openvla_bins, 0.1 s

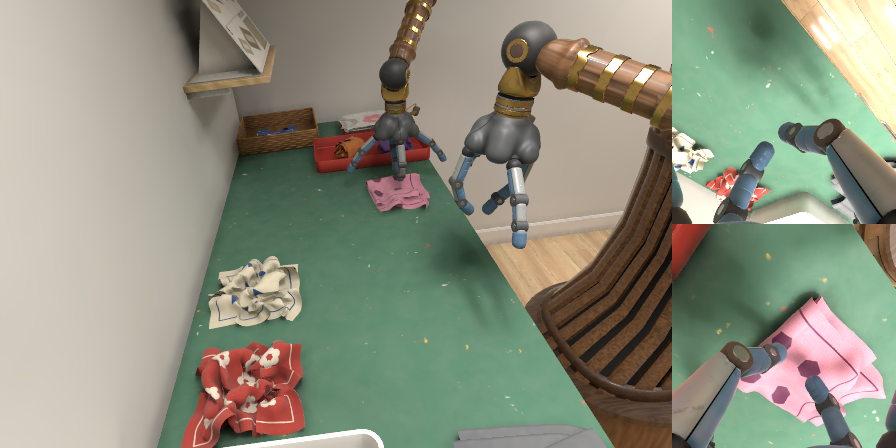R 185 -170 1357, 10 82 56, 9 55 -83, 40, tips 0 -10 179, 140 0 160, 0 50 179, -140 0 161. L 282 -33 845, -7 85 52, 99 2 11, 15, tips 0 5 177, 140 0 161, 0 -29 179, -140 0 160. Base. Camera 644, -10 -84 -52

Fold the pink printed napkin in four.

128 123 125 128 128 128 51 128 128 128 128 128 128 128 128 128 128 128 128 128 128 128 128 128 128 20 128 128 128 128 128 128 128 128 128 128 128 128 128 128 128
